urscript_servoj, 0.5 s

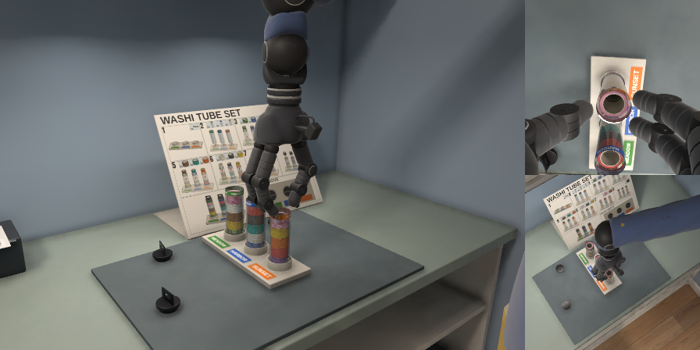R joints 100 25 -119 101 -64 4 66, 751 -95 155, 0 1 -100, -14 99 1, 38, tips 0 -32 177, 15 30 178, -15 29 178. Torso joints 846. Base. Camera 80 304 442, 84 -45 -29, -47 -88 1
servoj([1.7399, 0.4448, -2.0791, 1.7641, -1.1106, 0.0659, 1.1509])
rq_move(191)
set_thumb([0.000, -0.032, 0.177])
set_index([0.015, 0.030, 0.178])
set_middle([-0.015, 0.029, 0.178])
set_torso([0.846])
set_base([0.000, 0.000, 0.0000])

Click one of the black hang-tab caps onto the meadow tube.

servoj([1.7642, 0.4489, -2.0845, 1.6990, -1.1229, 0.1123, 1.0531])
rq_move(215)
set_thumb([0.000, -0.023, 0.177])
set_index([0.015, 0.022, 0.178])
set_middle([-0.015, 0.022, 0.178])
set_base([0.000, 0.000, -0.0002])
